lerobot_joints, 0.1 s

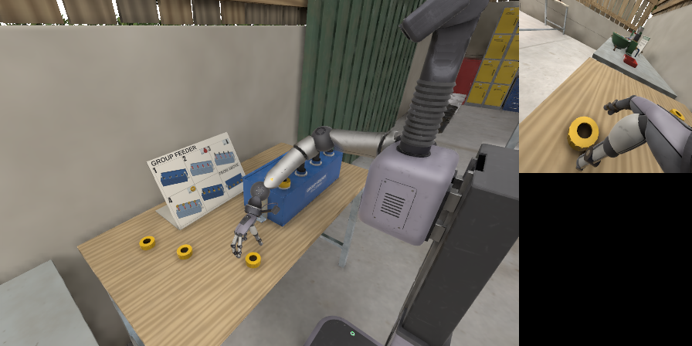R joints 87 6 57 77 142 27 146, 409 174 51, -35 10 -93, 26 96 0, 81, tips 12 -8 104, 20 86 105, 6 86 106, -8 34 56. Torso joints 806. Base. Camera -24 619 713, 57 -65 -50, -76 -65 0
{"j1.pos": 86.8, "j2.pos": 5.8, "j3.pos": 57.2, "j4.pos": 77.2, "j5.pos": 142.1, "j6.pos": 26.7, "j7.pos": 145.9, "grip.pos": 100, "thumb_x.pos": 12.1, "thumb_y.pos": -7.6, "thumb_z.pos": 104.1, "index_x.pos": 19.9, "index_y.pos": 85.9, "index_z.pos": 105.4, "middle_x.pos": 5.7, "middle_y.pos": 86.3, "middle_z.pos": 105.6, "ring_x.pos": -8.2, "ring_y.pos": 33.7, "ring_z.pos": 55.6, "t1.pos": 805.6, "forward.pos": 0.0, "left.pos": 0.0, "turn_left.pos": 0.0}

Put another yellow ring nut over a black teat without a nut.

{"j1.pos": 85.9, "j2.pos": 5.4, "j3.pos": 56.8, "j4.pos": 77.1, "j5.pos": 141.8, "j6.pos": 25.8, "j7.pos": 145.8, "grip.pos": 92, "thumb_x.pos": 13.1, "thumb_y.pos": -1.6, "thumb_z.pos": 105.1, "index_x.pos": 19.9, "index_y.pos": 82.9, "index_z.pos": 105.4, "middle_x.pos": 5.7, "middle_y.pos": 82.3, "middle_z.pos": 105.6, "ring_x.pos": -8.2, "ring_y.pos": 33.7, "ring_z.pos": 55.7, "t1.pos": 805.5, "forward.pos": 0.0, "left.pos": 0.1, "turn_left.pos": 0.0}
